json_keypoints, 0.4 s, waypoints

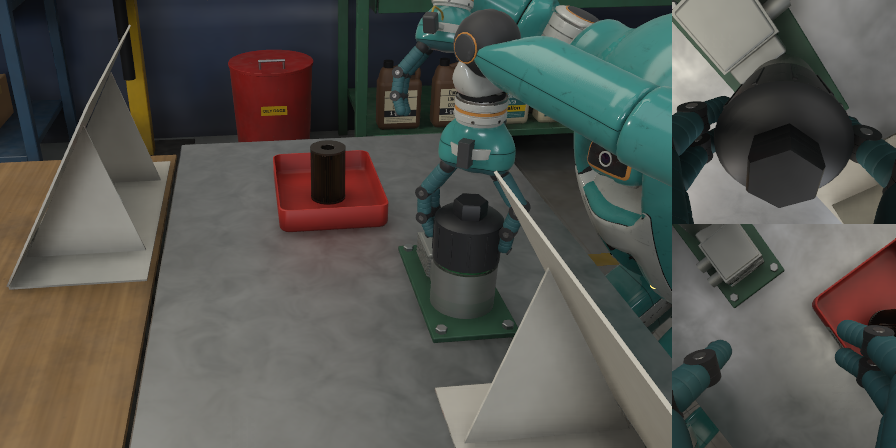R 420 -67 183, 24 25 -94, 73 -68 0, 78, tips 0 -48 145, 12 47 147, -12 47 147. L 468 166 110, 0 0 -100, -66 75 0, 75, tips 0 47 145, 12 -44 147, -12 -45 147. Base. Camera 854 885 556, -25 -84 -48, -96 29 0
{"right": {"points": [391.6, -97.5, 295.1, 384.5, -33.7, 182.5, 455.9, -100.6, 182.6], "thumb": [0.0, -48.2, 145.0], "index": [11.5, 46.5, 146.7], "middle": [-11.5, 46.9, 146.6]}, "left": {"points": [467.7, 165.1, 229.9, 436.8, 201.2, 110.0, 499.3, 129.9, 109.9], "thumb": [0.0, 47.1, 145.4], "index": [11.5, -44.2, 146.7], "middle": [-11.5, -45.4, 146.6]}, "base": [0.0, 0.0, 0.000]}

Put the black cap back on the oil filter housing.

{"right": {"points": [391.7, -97.8, 294.8, 384.5, -33.1, 182.5, 456.6, -100.8, 182.5], "thumb": [0.0, -48.7, 144.8], "index": [11.5, 47.6, 146.6], "middle": [-11.5, 47.9, 146.4]}, "left": {"points": [468.4, 166.1, 229.2, 429.0, 199.0, 109.2, 508.7, 133.9, 109.3], "thumb": [0.0, 51.8, 145.3], "index": [11.5, -49.0, 146.7], "middle": [-11.5, -50.2, 146.6]}, "base": [0.0, 0.1, 0.000]}
